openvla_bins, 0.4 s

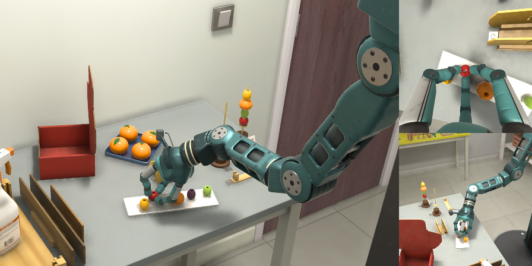R -107 149 1648, -44 64 63, 90 30 33, 18, tips 0 -19 153, 15 9 153, -13 8 152. Camera 1047, 7 -84 -54

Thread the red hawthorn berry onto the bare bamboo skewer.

128 125 126 128 128 128 5 128 128 128 128 128 128 127 128 129
